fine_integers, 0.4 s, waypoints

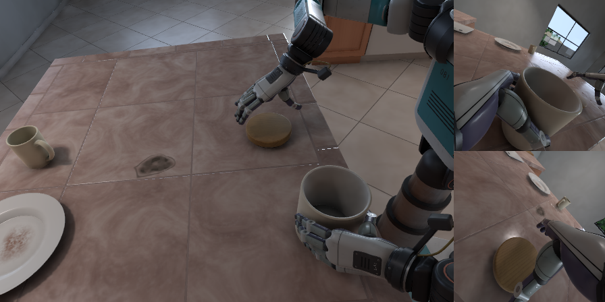R 432 -126 67, 0 0 -100, 97 26 0, 93, tips 15 -35 107, 22 129 100, 4 131 104, -12 129 102, -31 122 80. L 360 190 76, 0 -89 -46, -100 0 0, 93, tips 15 17 119, 21 -111 115, 4 -110 121, -13 -106 119, -28 -99 99. Camera 533 491 588, 3 -70 -72, -100 5 -8
43193,-12645,6729,19113,24925,46,9310,1469,-3524,10710,2151,12920,10043,412,13051,10412,-1234,12910,10192,-3119,12162,8001,36031,18974,7552,15518,-15517,9484,9310,1493,1739,11898,2114,-11092,11521,400,-10977,12065,-1269,-10554,11938,-2836,-9947,9917

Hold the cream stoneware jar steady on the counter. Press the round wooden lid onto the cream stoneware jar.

43200,-12763,5075,19135,24908,28,9310,1524,-3698,10453,2147,13059,9922,417,13162,10296,-1230,13221,9913,-3132,12321,7778,36010,18874,7496,15487,-15511,9459,9310,1309,543,12098,2045,-9807,11961,370,-10447,12183,-1252,-10023,12065,-2843,-9986,9892
